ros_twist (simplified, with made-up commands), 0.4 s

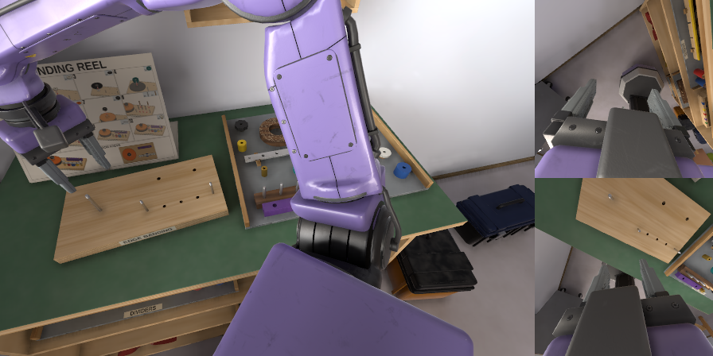R 502 -172 1048, 0 1 -100, -11 -99 -1, 55. L 428 277 950, 0 0 -100, 0 -100 0, 94. Base. Head -62 51. Camera 86 -67 1384, 30 -56 -77, -88 -47 0

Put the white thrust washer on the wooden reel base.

right_twist: {linear: {x: -0.009, y: -0.236, z: -0.046}, angular: {x: -0.02, y: 0.01, z: -0.18}}
right_gripper: {position: 0.055}
left_twist: {linear: {x: 0.000, y: 0.000, z: 0.000}, angular: {x: 0.00, y: 0.00, z: 0.00}}
left_gripper: {position: 0.094}
cmd_vel: {linear: {x: 0.000, y: 0.000}, angular: {z: 0.000}}
head: {pan: 0.00, tilt: 0.00}
